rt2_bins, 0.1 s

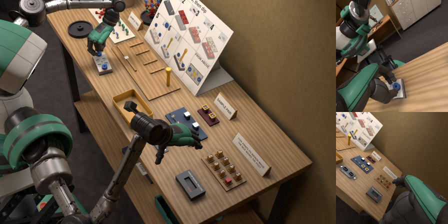R 365 -471 262, 0 0 -100, 100 0 0, 96, tips 15 -12 123, 21 106 124, 4 106 125, -13 107 122, -28 104 102. L 532 254 52, -1 0 -100, 100 5 -1, 16, tips 15 -32 124, 24 -63 125, 6 -63 125, -10 -42 60, -22 -41 54. Base. Camera -129 -1064 1292, 41 52 -75, 79 -61 1

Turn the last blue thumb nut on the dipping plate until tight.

0 128 128 128 128 128 128 0 128 128 128 128 128 128 128 128 128 128 128 128 128 128 128 128 128 128 128 129 146 169 128 128 128 128 128 128 128 128 128 128 128 128 128 128 128 128 128 128
